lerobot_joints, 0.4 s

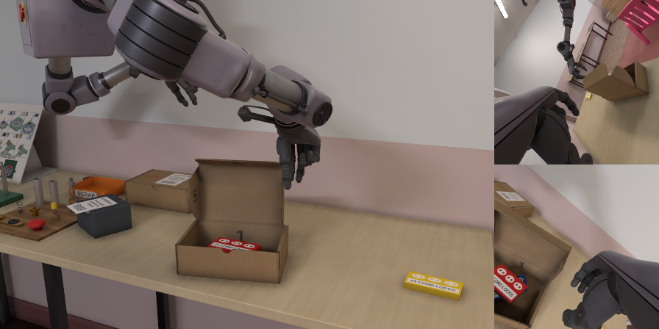R joints -28 73 109 -94 36 146, 355 -347 232, 0 -1 -100, 76 65 0, 36, tips 15 21 125, 23 72 126, 5 71 126, -11 40 66, -27 38 59. L joints -10 34 134 -110 69 115, 332 127 335, 45 -18 -87, -5 97 -23, 41, tips 15 -8 118, 24 -84 120, 5 -44 74, -11 -40 66, -27 -38 59. Torso joints 587. Base. Camera -183 -1146 533, 46 85 -27, 88 -48 -1
{"right_j1.pos": -27.5, "right_j2.pos": 73.1, "right_j3.pos": 109.3, "right_j4.pos": -94.0, "right_j5.pos": 36.3, "right_j6.pos": 145.7, "right_grip.pos": 38, "right_thumb_x.pos": 14.8, "right_thumb_y.pos": 20.6, "right_thumb_z.pos": 124.8, "right_index_x.pos": 22.8, "right_index_y.pos": 72.5, "right_index_z.pos": 125.9, "right_middle_x.pos": 5.0, "right_middle_y.pos": 71.2, "right_middle_z.pos": 125.7, "right_ring_x.pos": -11.3, "right_ring_y.pos": 39.7, "right_ring_z.pos": 66.2, "right_little_x.pos": -27.1, "right_little_y.pos": 37.7, "right_little_z.pos": 59.3, "left_j1.pos": -9.9, "left_j2.pos": 34.3, "left_j3.pos": 133.8, "left_j4.pos": -110.3, "left_j5.pos": 69.1, "left_j6.pos": 114.5, "left_grip.pos": 42, "left_thumb_x.pos": 15.0, "left_thumb_y.pos": -8.2, "left_thumb_z.pos": 118.1, "left_index_x.pos": 24.1, "left_index_y.pos": -84.2, "left_index_z.pos": 119.6, "left_middle_x.pos": 5.0, "left_middle_y.pos": -43.6, "left_middle_z.pos": 73.9, "left_ring_x.pos": -11.3, "left_ring_y.pos": -40.2, "left_ring_z.pos": 66.2, "left_little_x.pos": -27.1, "left_little_y.pos": -38.0, "left_little_z.pos": 59.1, "t1.pos": 587.4, "forward.pos": 0.0, "left.pos": 0.0, "turn_left.pos": 0.0}

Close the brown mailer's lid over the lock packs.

{"right_j1.pos": -7.7, "right_j2.pos": 61.5, "right_j3.pos": 116.0, "right_j4.pos": -102.1, "right_j5.pos": 62.0, "right_j6.pos": 150.8, "right_grip.pos": 29, "right_thumb_x.pos": 14.8, "right_thumb_y.pos": 25.6, "right_thumb_z.pos": 124.2, "right_index_x.pos": 22.7, "right_index_y.pos": 68.7, "right_index_z.pos": 124.9, "right_middle_x.pos": 5.0, "right_middle_y.pos": 68.8, "right_middle_z.pos": 124.7, "right_ring_x.pos": -11.5, "right_ring_y.pos": 39.7, "right_ring_z.pos": 65.5, "right_little_x.pos": -27.1, "right_little_y.pos": 37.7, "right_little_z.pos": 59.4, "left_j1.pos": -9.9, "left_j2.pos": 34.3, "left_j3.pos": 133.8, "left_j4.pos": -110.3, "left_j5.pos": 69.2, "left_j6.pos": 114.6, "left_grip.pos": 42, "left_thumb_x.pos": 14.9, "left_thumb_y.pos": -8.1, "left_thumb_z.pos": 118.2, "left_index_x.pos": 23.8, "left_index_y.pos": -83.8, "left_index_z.pos": 119.6, "left_middle_x.pos": 5.0, "left_middle_y.pos": -43.5, "left_middle_z.pos": 73.8, "left_ring_x.pos": -11.1, "left_ring_y.pos": -40.3, "left_ring_z.pos": 66.2, "left_little_x.pos": -26.9, "left_little_y.pos": -38.1, "left_little_z.pos": 59.1, "t1.pos": 587.3, "forward.pos": 0.0, "left.pos": -0.1, "turn_left.pos": 0.0}
